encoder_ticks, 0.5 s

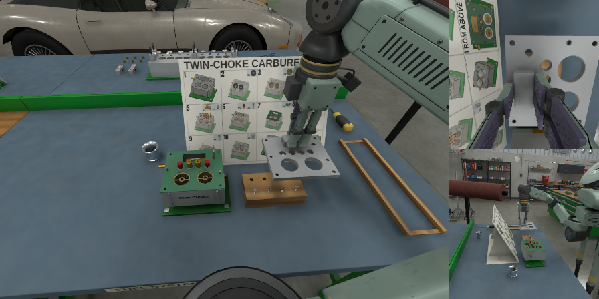R joints 72 111 -61 111 121 -107 -57, 604 -68 1025, 0 0 -100, -96 -28 0, 25. Torso joints 584. Base. Head 13 45. Camera 236 18 1316, 69 15 -70, 22 -98 0
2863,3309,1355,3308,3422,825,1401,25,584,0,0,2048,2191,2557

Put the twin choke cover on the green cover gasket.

2721,3374,1377,3348,3505,868,1602,16,583,0,0,2048,2191,2557
